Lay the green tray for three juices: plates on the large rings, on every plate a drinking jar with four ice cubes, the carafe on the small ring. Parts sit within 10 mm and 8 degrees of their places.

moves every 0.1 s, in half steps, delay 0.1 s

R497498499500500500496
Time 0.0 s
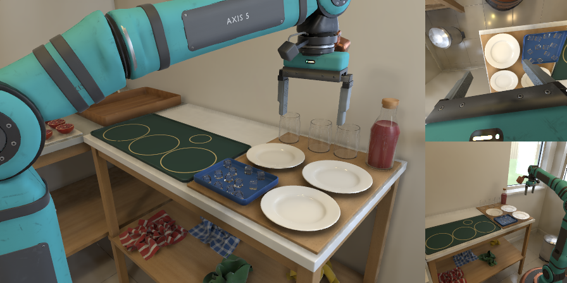C524 R547558402500600500421500561110

R498506494505504503500
R499518490513508506493
R500532481523514513500
R502542474529518518494
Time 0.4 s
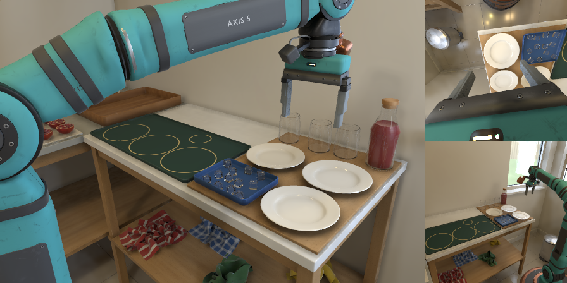C524 R548560401498600503422496562099

R505550469534522520500
R505554469537524522493
R505554469539524523500
R505554469539524523494
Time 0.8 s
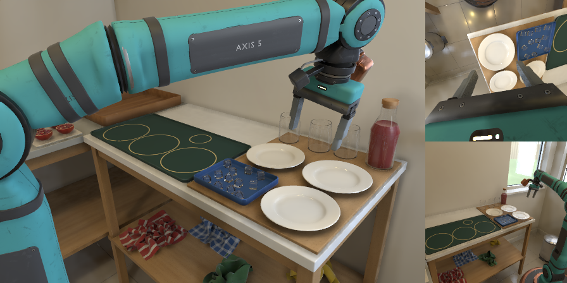C524 R548568397489597522431476568086

R506554466539524523500
R506554466539524523493
R506552466539524523500
R506550466539524523494
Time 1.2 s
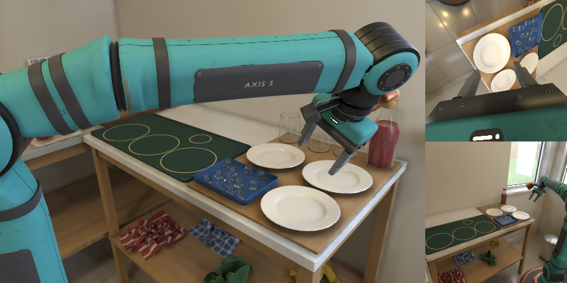C524 R550577392481588544445453569073

R506550468539524523500
R506550468537524524493
R508550468537524524500
R508550466537524524494
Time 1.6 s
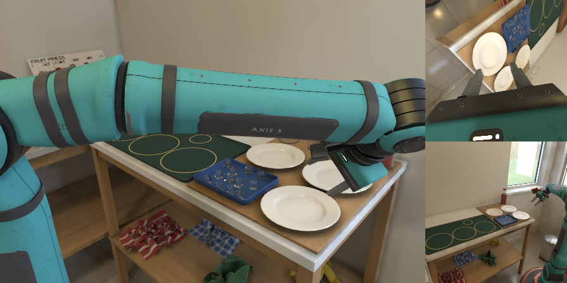C524 R551585387478573565461433563060

R510550465539524523500
R510550465539524521490
R511554469539524521500
R510560473537524524500
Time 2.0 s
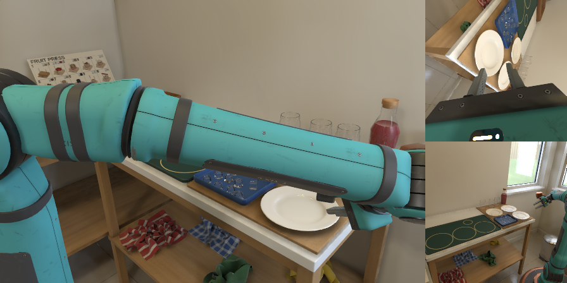C524 R553593381480555581478417551044

R507568489534520520500
R501574508528516516500
R497568522518512511500
R494552527
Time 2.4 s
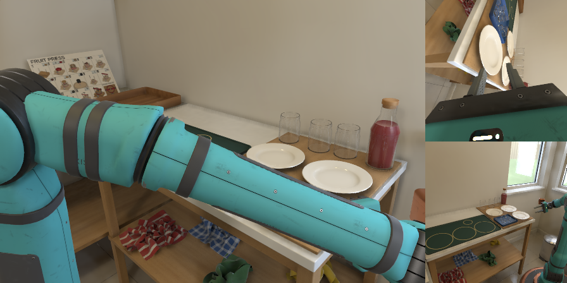C524 R554605380484537592492407536044

R494532521
R494518515
hold
hold
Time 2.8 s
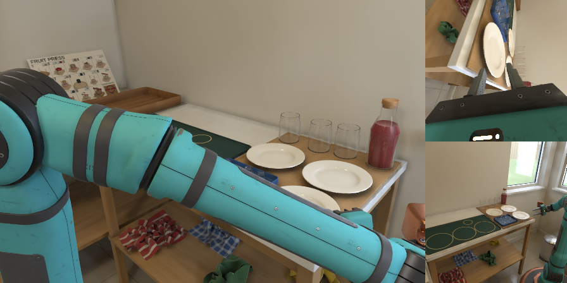C524 R554610383485534593495406534044

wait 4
R496496499
hold
hold
hold
R498498501
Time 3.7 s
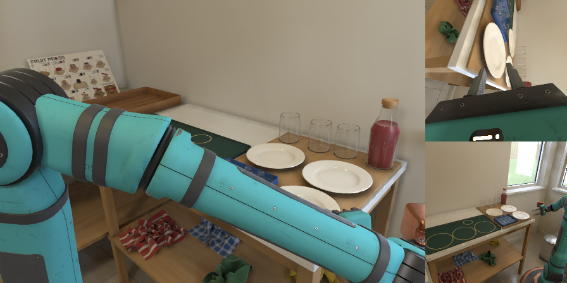C524 R553610384486535593495406534044

R497510509
R496522520
R494528532
R492526539
R490518541
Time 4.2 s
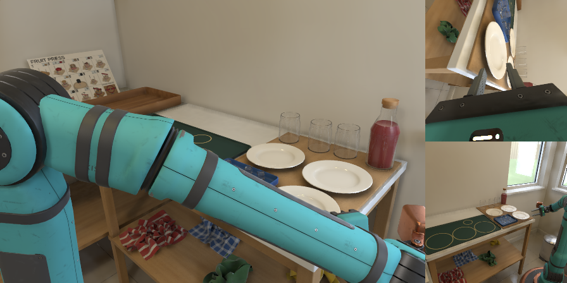C524 R553613386486535593495406534044

R490510541
R490506539
R491502537
R493500530
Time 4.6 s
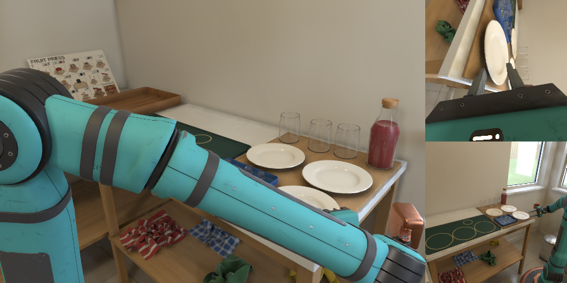C524 R552616393485535593495406534044

R495498523
hold
hold
hold
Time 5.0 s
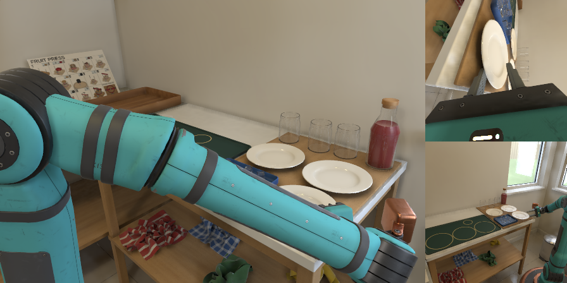C524 R552616397485535593495406534044

R496498501502500499460
R496498501502500499460
R496498501500500500464
hold
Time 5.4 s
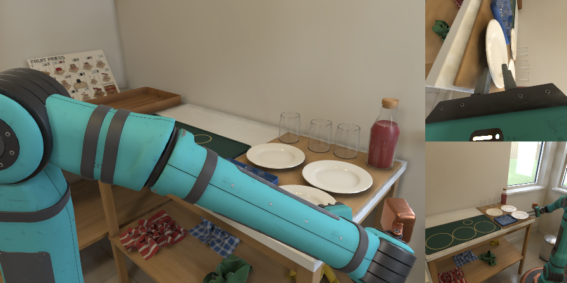C524 R552616397486534593495406534015

hold
hold
hold
hold
R499470496504500501500
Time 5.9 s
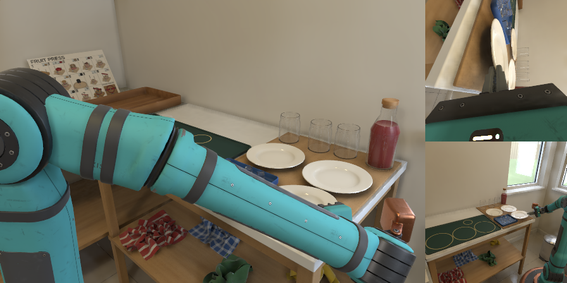C524 R552616397486535593495406534004

R496444495509500501500
R482414508511498501500
R463404527511498501500
R437420559
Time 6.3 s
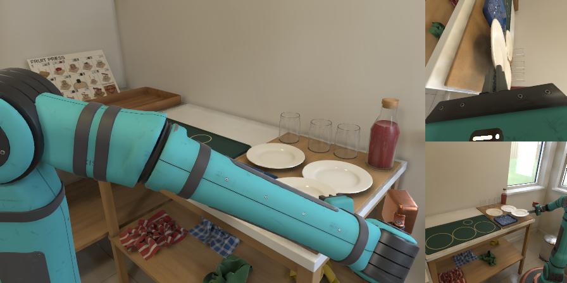C524 R551609397485532594495405532004

R414448585506496500500
R400474600
R395488608503494501500
R393496609
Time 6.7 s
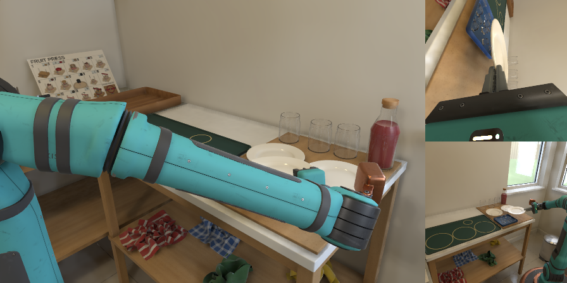C524 R538601410483530594494405530004

R391498610502496499500
R391498610502496499500
R391498610502496499500
R392498612502494499500
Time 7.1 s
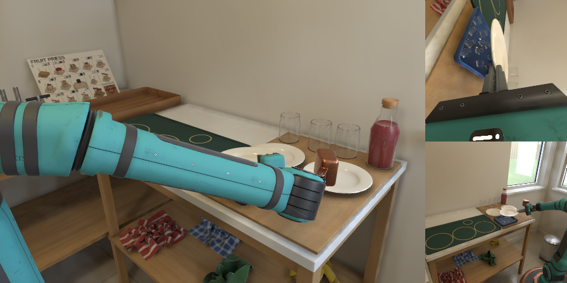C524 R522601428481530593494405530004

R393498611
R391498610503494501500
R393498609
R393498609500494500500
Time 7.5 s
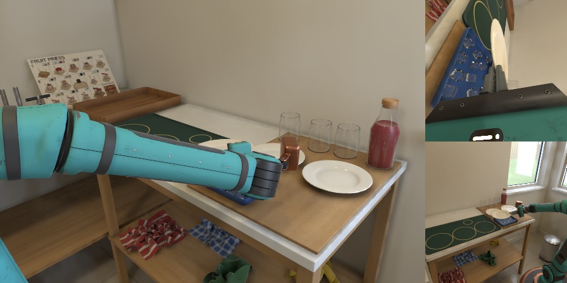C524 R506601446479531593493405530004

R393498609
R393500611500494500500
R392500612
R393498611503496501500
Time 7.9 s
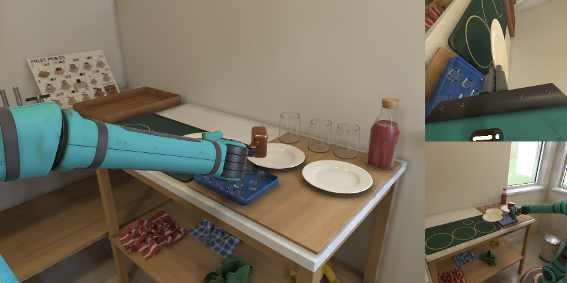C524 R489601464477532592492405531004

R391498610503494501500
R393498609
R393498611502494499500
R393498611
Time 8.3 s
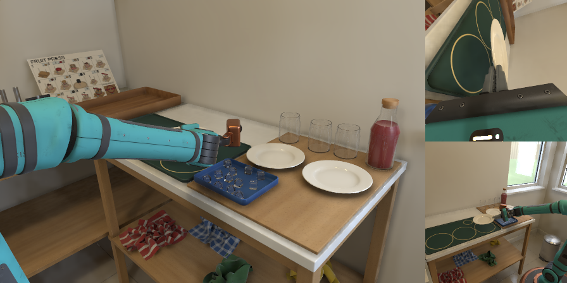C524 R473601481475532591491405530004

R393498611502494499500
R392498612
R393500611501494502500
R393498611501494502500
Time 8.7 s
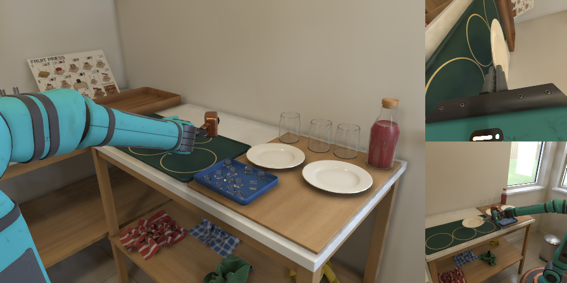C524 R456601499473532591490405530004

R393498611
R393498611503494501500
R393498611
R393498611502494499500
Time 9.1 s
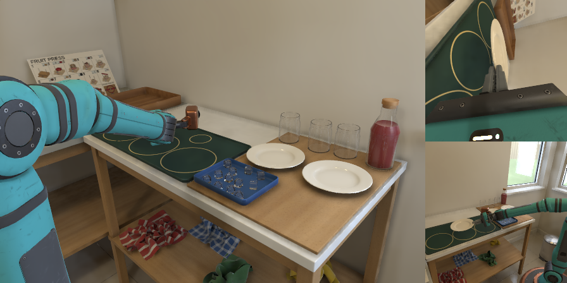C524 R440602517470532590490405531004

R393498611
R393500611500494500500
R395502610
R403510602500496500500
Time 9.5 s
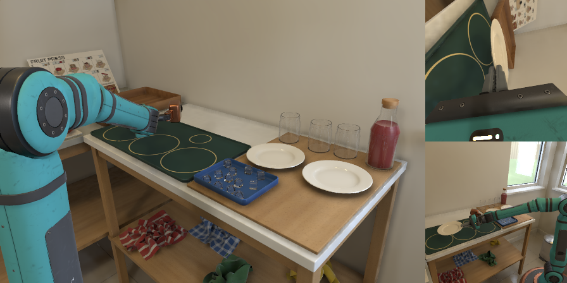C524 R423602534468533589488406531004

R417520586500496500500
R440528562497496499500
R464528537
R483522518
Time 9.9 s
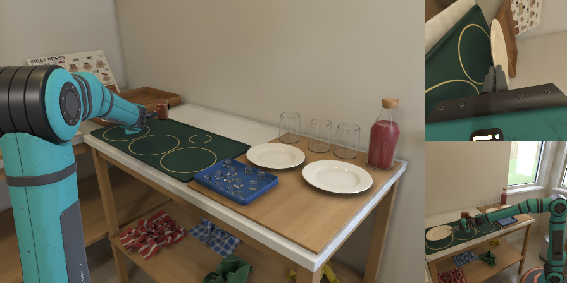C524 R411606548467535588487406533004

R494512506500500500500
R498504501
hold
hold
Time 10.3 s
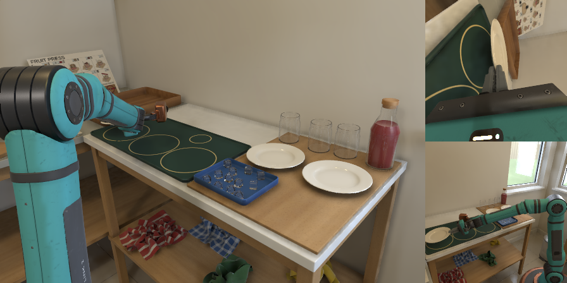C524 R409609550467536587487407534004

hold
R501494497503500501500
hold
R501502497
R501518497
R501530496500500500500
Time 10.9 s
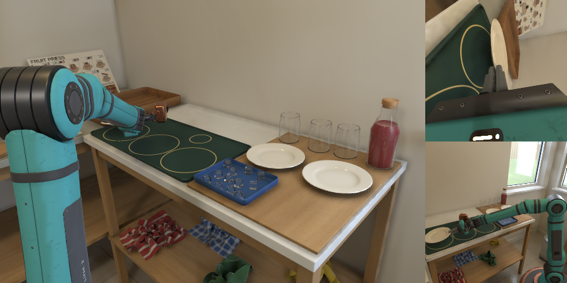C524 R409609550467536587487407534004

R501536496
R501530496497500499500
R501524496
R499518496495500497516
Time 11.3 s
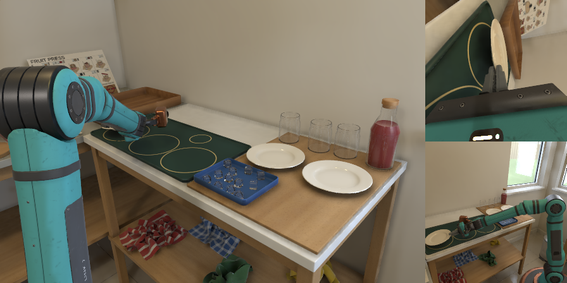C524 R410615549467537587487407535004

R499516496491500497500
R501516496486500496500
R503516495484500495500
R503512495485500494500
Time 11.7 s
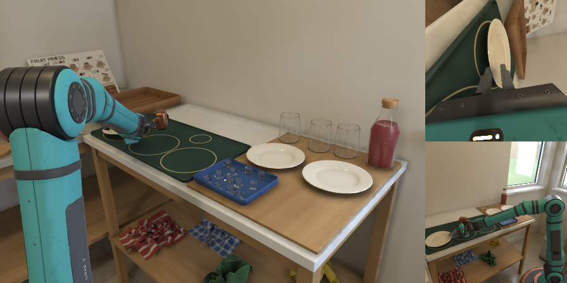C524 R409618549467542585485409539020

hold
hold
R501498497
hold
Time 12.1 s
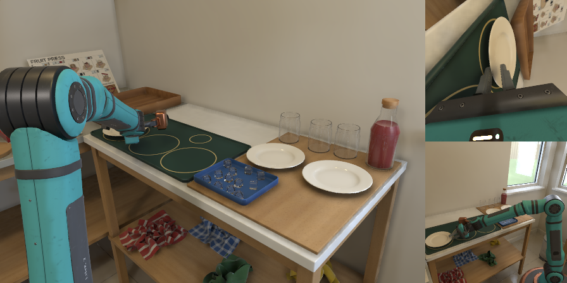C524 R410620549468548582483412545020

hold
hold
hold
R503494495
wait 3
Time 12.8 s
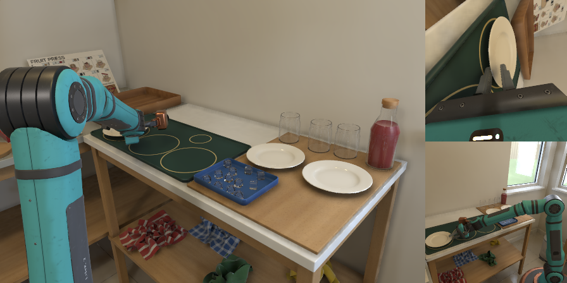C524 R410620549468548582483412545020

hold
R504494486
R508492474497500499500
R515480461
R520468451495500497500
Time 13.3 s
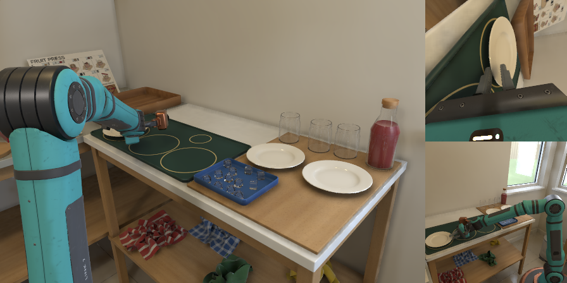C524 R410620547468548582483412545020

R530448444494496494500
R539432439492490488500
R552438441487482479500
R561458448482476472500
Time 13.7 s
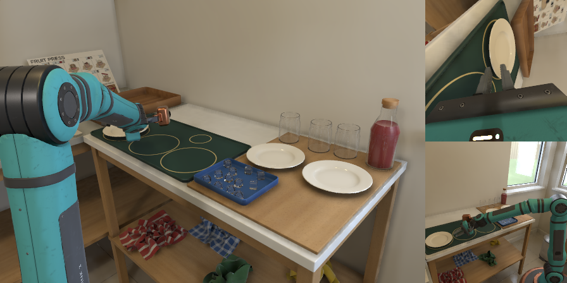C524 R414613540468551580480414547020

R566482457480472465500
R568492465477470463505
R568498465477468463500
R569498467477468463500
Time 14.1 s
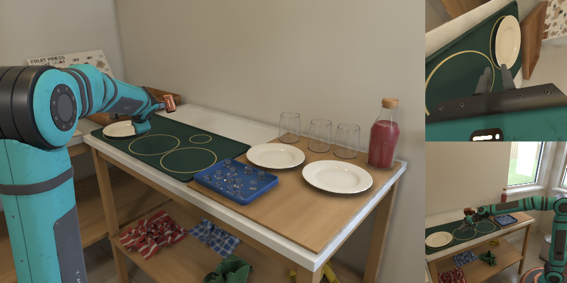C524 R424609533467564570459424551025

R571498466477468463500
R571498466477468461500
R571498466477470461500
R573500465476474459505
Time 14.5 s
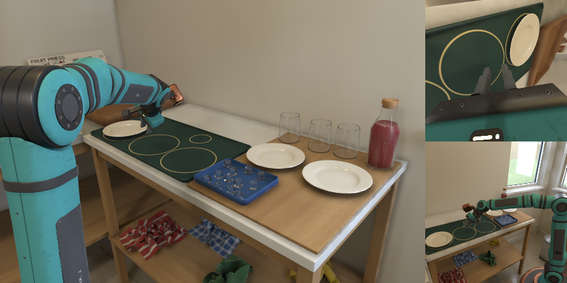C524 R435609528471578555436441550025

R573498465474476460500
R575496465474478458500
R575496465472482459500
R575496467471484457500
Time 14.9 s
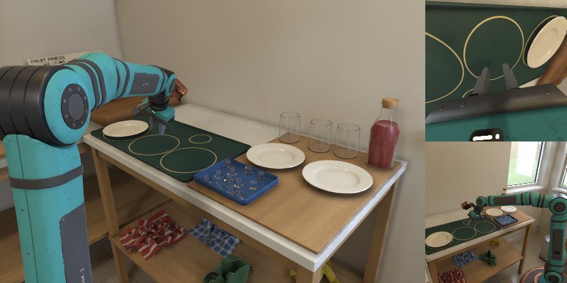C524 R446609522482590540419463546030

R573496467471486457500
R573496467471486457504
R573494467471488457500
R575492467470488455500
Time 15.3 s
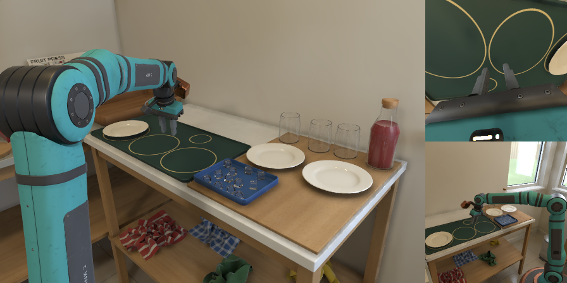C524 R457609517501597525410490542034

R575492467470488455500
R573490467472490454500
R573490467472492454500
R573490467474494454504
